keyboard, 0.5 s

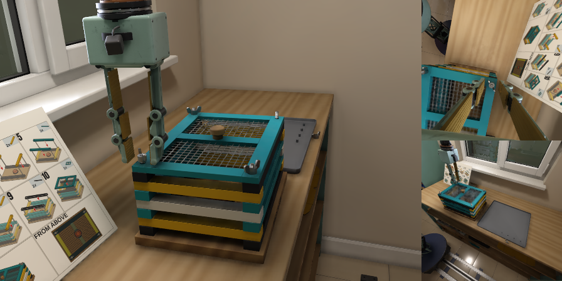R -143 287 697, 0 100 -1, -97 0 23, 44. Base. Camera 492, -2 37 93, 100 5 0

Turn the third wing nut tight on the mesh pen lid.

> q24
